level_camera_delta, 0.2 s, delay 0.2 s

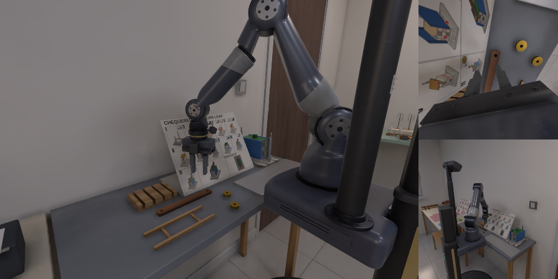R -37 291 673, 1 100 0, 93 -1 -36, 36. Base. Camera 385, 0 25 97, 100 0 0

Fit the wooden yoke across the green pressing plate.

R448528434500543500508 B500500500
